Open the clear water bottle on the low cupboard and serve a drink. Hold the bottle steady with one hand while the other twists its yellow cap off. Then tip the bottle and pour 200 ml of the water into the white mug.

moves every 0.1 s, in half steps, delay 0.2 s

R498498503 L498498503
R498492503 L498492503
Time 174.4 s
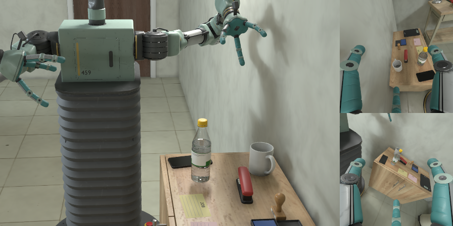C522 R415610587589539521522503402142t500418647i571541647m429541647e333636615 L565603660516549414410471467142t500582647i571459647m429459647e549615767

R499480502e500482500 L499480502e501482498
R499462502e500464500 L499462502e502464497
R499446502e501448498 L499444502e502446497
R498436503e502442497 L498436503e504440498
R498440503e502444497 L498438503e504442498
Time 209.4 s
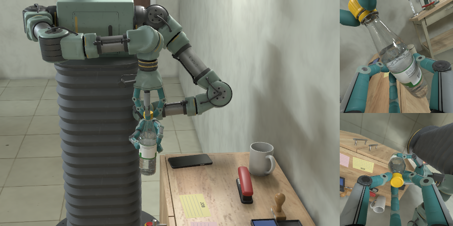C522 R485646604500600500504500600023t500481645i515514645m481506645e414591607 L488674605515509401401500485042t500547647i509483640m489483641e546652669

R496494502500490500500
R496496502498490499500t499533478i467464462m548490461
R498496503498490499500t499533478
R498496503498490499500t499533478i468463462m548491461 Lt500470492i495518495
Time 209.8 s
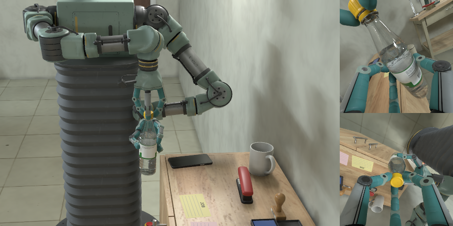C522 R484646604500600500500500600023t500481645i515514645m481506645e414591607 L488674605515509402401500485042t500547647i509483640m489483640e546652669

R498496503500490500500t498533478m549491461
R498496503500490500500t498533478i469463462m549492461
R498496503500490500500t498533478i469462463
R498494503500490500500t498533478
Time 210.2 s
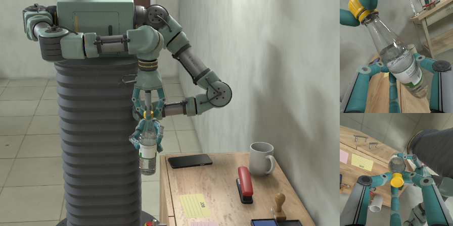C522 R485646604500600500497500600023t500481645i515514645m481506645e414591607 L488674605515509402401500485042t500547647i509483640m489483640e546652669

R496494502500490500500t498533478i469462462m549493461
R496496502500488500500t498533478i470461462
Rt498533478
R498496503500488500500t498533478m550494460
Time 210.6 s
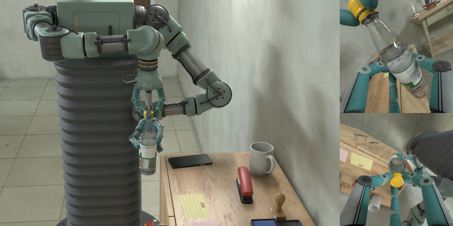C522 R484646604500600500494500600023t500481645i515514645m481506645e414590607 L488674605515509402401500485041t500547647i509483639m490484640e546652669

R498494503498488499500t498533479i470460462
R498494503498488499500t498533479
R498496503500488500500t498533478
R498496503500490500500t498533478m550494461
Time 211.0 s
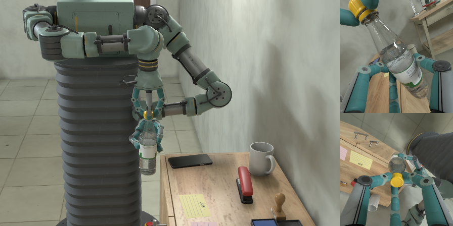C522 R485646604500600500489500599023t500481645i515514645m481506645e414590607 L488674605515509402401500485041t500547647i509483639m490484640e546652669

R498496503500490500500t498533478
R498496503498490499500t498533478
R496496502500488500500t498533478i471459461
R496496502500488500500t498533478m550494460
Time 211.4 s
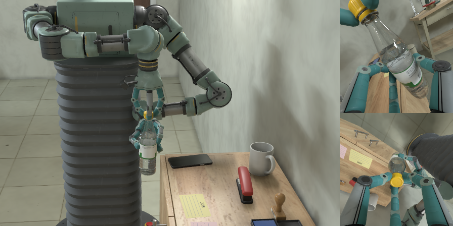C522 R485646604500600500486500599023t500481645i515514645m481506645e414590607 L488674605515509402401500485041t500547647i509483639m490484640e546652669

R496496502500488500500t497533478 Lt500469491i496519495
R498496503500488500500t497533478
Rt497533478
R498494503500490500500t497533478
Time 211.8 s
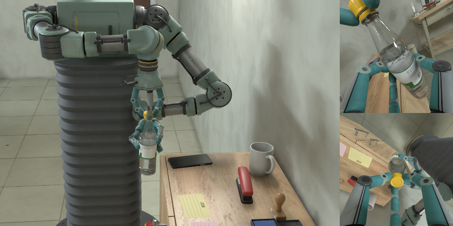C522 R484646604500600500482500598023t500481645i516513645m482507645e414590607 L488674605515509402401500485041t500547647i509483639m490484640e546652669

R496496502498490499500t498533478i460470462m539486466 Li492515494m506515495
R495496504500502500500t498520487i457494471m519472478 L499498502500498500500t500469492i489514493m501514497
Rt498520487i461498476m519469475
Rt498520486i461501476m520466472 Lm502515495
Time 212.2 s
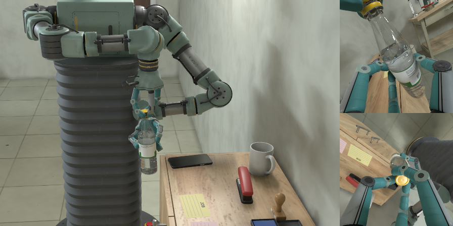C522 R485646604501600500478501597022t500492640i520486639m504523639e414590607 L487674605514509401401500486041t500548647i512484641m493483640e546652669

Rt500518489i468505481m517465473
Rt500509497i472503482m510475483 L502490501498500503500m500515497
hold
Rt500505497i474500482m511479483 Lt500470492i491514493m499515497
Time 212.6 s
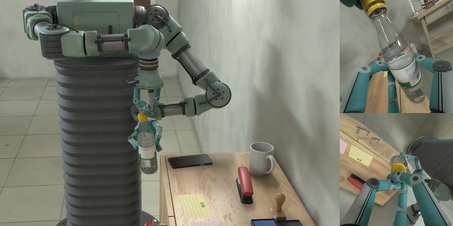C522 R485645604501600499480501598013t500508633i506485636m515511634e414589607 L487675606514510402401502486041t500548647i511484641m494483639e546652669

Rt500491503i486506492m499487494
Rt500466513i508518506m474500508 Li491513493m498515497
Rt500457513i524528509m460509511
Rt500459513i524528509m461511512 Lt500469492i490513493m499516497
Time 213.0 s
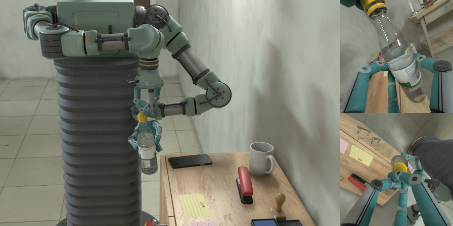C522 R485645604501600499480501598009t500504634i509485638m511511634e414589607 L487675606514511402401502486041t500548647i511485641m494483639e546652669

Rt500477504i523524508m475508506 Lt500468492i491514494m502517496
Rt500493501i513515503m488502502 Li496516496m509515493
Rt500500499i502509501m495499501 Lt500470492i497516495m508514493
Rt500500499i497504500 Lt500471493i498515496m507514494
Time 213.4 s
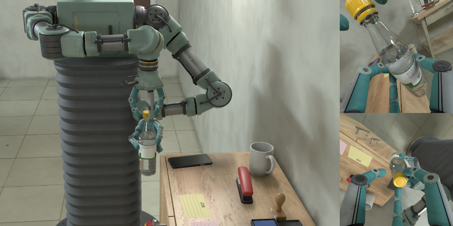C522 R485646604500600500480500598053t500465647i533514647m473519646e414589607 L488674605515509402401501485041t500547647i507483640m489483641e546652669

Rm499499500 Lt500473493i499515496m505513495
Ri498499500 Li500514497m505513496
Rt500501501 Lt500473494m504512496
Ri499499500
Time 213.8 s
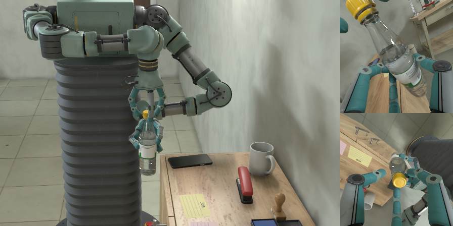C522 R485646604500600500480500598054t500465646i530518647m471518647e414589607 L488674605515509402401500485042t500547647i507483640m489483641e546652669

Rt500501500m500499500
hold
hold
R497496505t500501500i498499499m501499500
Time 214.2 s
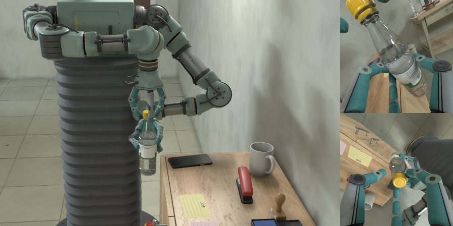C522 R485646604500600500481500598052t500466646i530517647m471517647e414589607 L488674605515509402401500485042t500547647i507482640m489483641e546652669

R494496508500504500500t500505499i493496498m506497499
R493498510500528500500t500503500i497498500m503498500
R492498512500556500500t500504499i495497499m505497499
R494498508500576500500t500509498i489494496m511493496
R496494507500584500500t500500501i501501500m499500500
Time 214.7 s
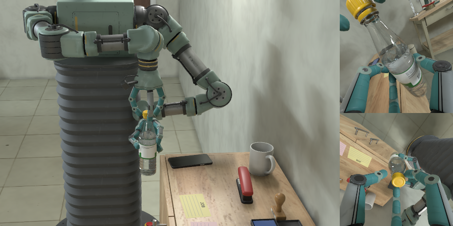C522 R484646605500600500489500599044t500469646i525515646m474515646e414590607 L488674605515509402401500485042t500547647i507482640m489483641e546652669

R498494503500588500500
R498494503500584500500t500501501i501500502m499501502
R498496503500560500500t500512500i492495501m508496501
Lt500474494i499515496m504512497
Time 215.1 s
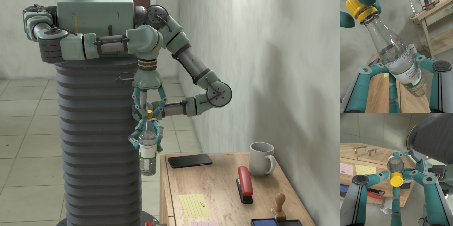C522 R484645605500600500537500593041t500471647i524514646m476514646e414593607 L488674605515509402401500485042t500547647i507482640m489483641e546652669

Rt500503499i497498499m503498499
Rt500505497i491495495m507496496
Rt500510494i485491491m513492492
Rt500512494i483491491m514492492
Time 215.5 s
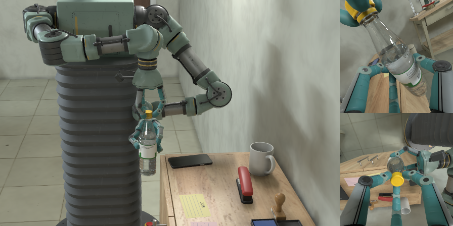C522 R484645605500600500554500584028t500478647i520512647m481511647e414594607 L488674605515509402401500485042t500547647i507482640m489483641e546652669

Rt500510495i487493493m511494494
Rt500507497i490494495m508496496
hold
hold
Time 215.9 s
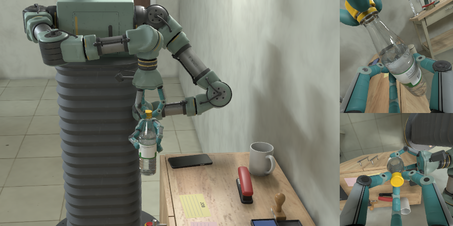C522 R484645606500600500554500584026t500479646i519511646m482510645e414594607 L488674605515509401401500485042t500547647i507482640m489483641e546652669

R498496503500492500500
R498496503500484500500
R498496503500472500500
R498496503498462499500
R497496501498446499500e500494500 Li499516496m504511496
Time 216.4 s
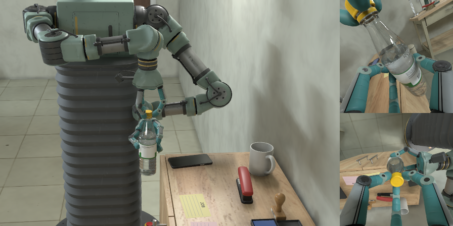C522 R484645606499600500547500588026t500479646i519511646m482510645e414593607 L488674605515509402401500485042t500547647i507482640m489483641e546652669

R497496501501428498500
R498496503501408498500
R498494503500390500500
R498494503500380500500
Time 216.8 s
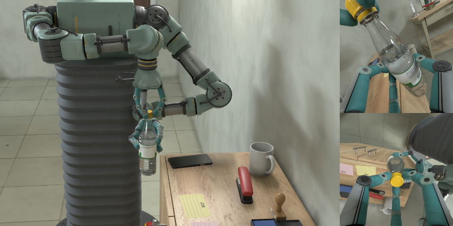C522 R484645605500600500511500599026t500479646i519511646m482510645e414591607 L488674605515509402401500485042t500547647i507482640m489483641e546652669

R498494503500374500500i491492495m509497496
R498496503500374500500e499480502
R498496503500374500500
R498496503501374498500
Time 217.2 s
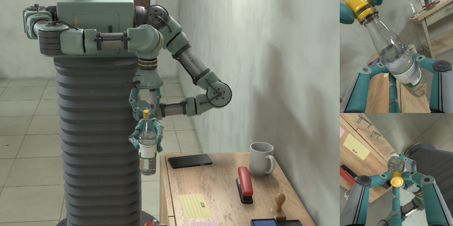C522 R484645606500600500436500577026t500479646i519511646m482510645e414586607 L488674605515509402401500485042t500547647i507482640m489483641e546652669

R498496503501372498500
R498496503501372498500
R496494502498378499500
R498494503498400499500
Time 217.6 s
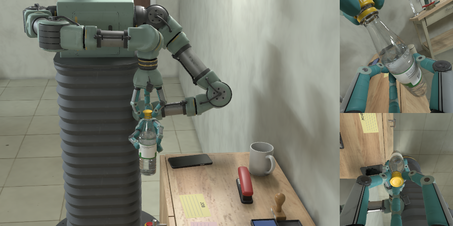C522 R484645606500600500403500523026t500479646i519511645m482510645e414582607 L488674605515509402401500485042t500547647i507482640m489483641e546652669

R498496503500426500500 Li498517495m505511497
R498496503500446500500
R496496502501456498500
R496496502501458498500i492492495m510498496
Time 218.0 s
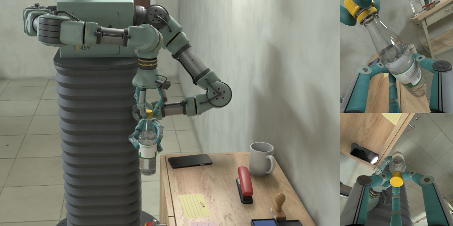C522 R484645606500600500404499473026t500479646i519511645m482510645e414579608 L488674605515509402401500485042t500547647i507482640m489483641e546652669

R496496502501460498500
R498496503500458500500e506502502
R498496503500458500500
R498496503500458500500
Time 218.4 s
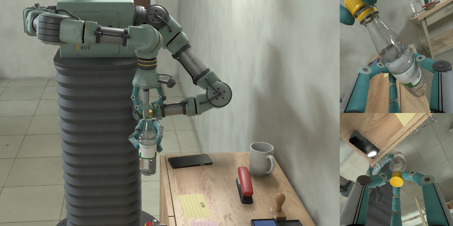C522 R484645606500600500413500451026t500479646i519510645m482511645e414578608 L488674605515509402401500485042t500547647i507483640m489483641e546652669

R498496503500458500500 Lt500475495m504510497
R498496503500458500500
R498496503500454500500
R496496502500432500500
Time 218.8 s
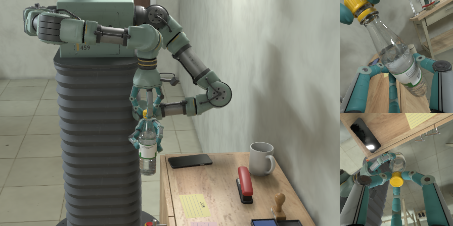C522 R484645606500600500428500431026t500479646i519510645m482511645e414578608 L488674605515509402401500485042t500547647i507482640m489483641e546652669

R496496502500406500500
R497496501501384498500i491493496m509496496
R499494502501376498500
R499494502500374500500
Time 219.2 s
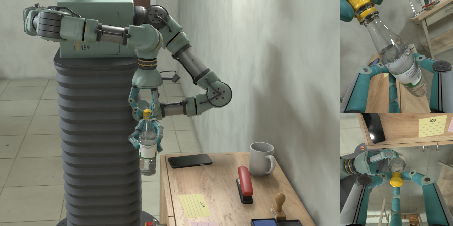C522 R484645606500600500477500403026t500479646i519510645m482511645e414575609 L488674605515509402401500485042t500547647i507482640m489483641e546652669

R498496503500376500500e505494503
R498496503500388500500
R496496502500408500500
R496496502500442500500m508496497
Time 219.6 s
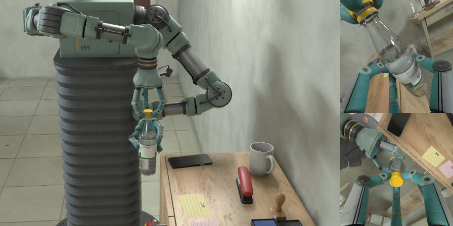C522 R484645606500600500538500408026t500479646i519510645m482510645e414573609 L488674605515509402401500485042t500547647i507482640m489483641e546652669

Rt500509496i489493495m510495496
Rt500508497i490494496m508496497
hold
hold
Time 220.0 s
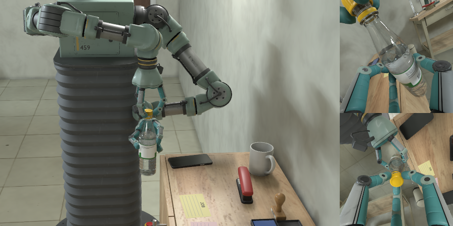C522 R484645606500600500560500420026t500479646i520510645m482511645e414573609 L488674605515509402401500485042t500547647i507482640m489483641e546652669

hold
R498492503
R498488503
R498484503
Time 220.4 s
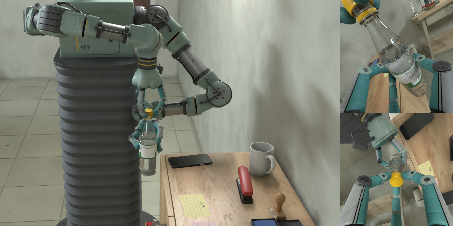C522 R484644606500600500560500420026t500479646i519510645m482511645e414572609 L488674605515509402401500485042t500547647i507483640m489483641e546652669

R498482503 Lt499474494i498518494m505510496
R496482502
R497482501m508495496
R497482501 Lt499472494i496518494m506511496
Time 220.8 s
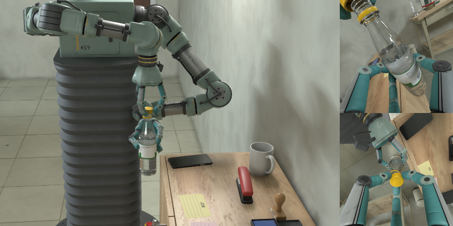C522 R484642606500600500560500420026t500479646i520510646m482511645e414571610 L488674605515509402401500485042t500547647i508483640m490483641e546652669

R496482502 Lt499471493i495518493
R498486503
hold
hold
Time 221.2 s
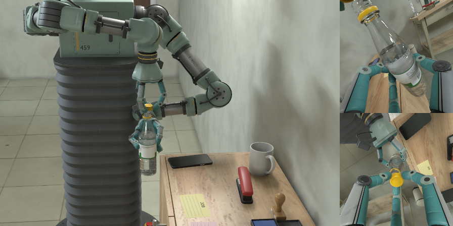C522 R484640606500600500560500420026t500479646i520510646m482510645e414569610 L488674605515509402401500485042t500547647i508483640m490483641e546652669

Lt499473494i496518494m505511496
hold
hold
L505494503499500504500
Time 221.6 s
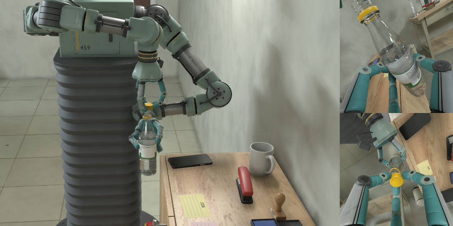C522 R484639606500600500560500420026t500479646i520510646m482510645e414569610 L488674605515509402401500485042t500547647i508483640m490483641e546652669

L515494503499498509500
L533490505499496516500
L549488506498494525500
L565484507497492534500
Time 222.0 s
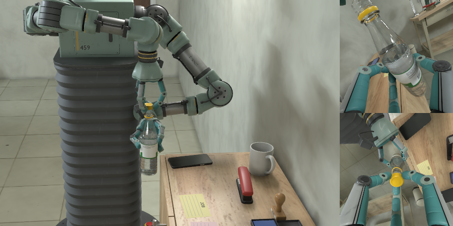C522 R484639606500600500560500420026t500479646i520510646m482510645e414569610 L491674605515510402401494484042t500547647i508483640m490483641e548651670

L577484508496492538500
L582486506495492540500
Rt501508496m507495497 L584488508496492543500
L584490508496490543500
